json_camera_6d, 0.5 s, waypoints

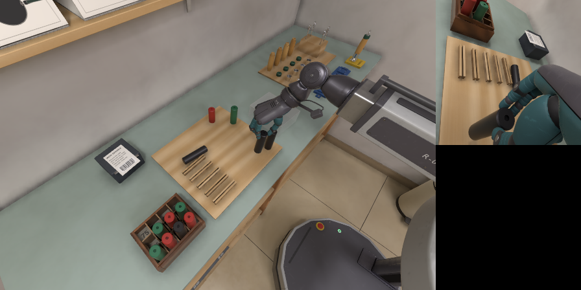R 153 -39 680, 0 58 82, -98 15 -10, 24, tips 15 27 122, 23 66 123, 6 65 123, -8 29 71, -16 31 61. Base. Camera 1538, 0 -59 -81
{"arm": {"position": [0.153, -0.039, 0.680], "rotation": [0.178, 0.804, -0.567, -0.984, 0.147, -0.101], "gripper": 0.024, "thumb": [0.015, 0.027, 0.122], "index": [0.023, 0.066, 0.123], "middle": [0.006, 0.065, 0.123], "ring": [-0.008, 0.029, 0.071], "little": [-0.016, 0.031, 0.061]}, "base": [0.000, 0.000, 0.000]}

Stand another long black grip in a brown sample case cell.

{"arm": {"position": [0.100, -0.049, 0.579], "rotation": [0.174, 0.803, -0.570, -0.985, 0.145, -0.097], "gripper": 0.009, "thumb": [0.016, 0.041, 0.117], "index": [0.023, 0.058, 0.122], "middle": [0.006, 0.058, 0.120], "ring": [-0.008, 0.028, 0.064], "little": [-0.016, 0.031, 0.057]}, "base": [0.000, 0.000, 0.000]}
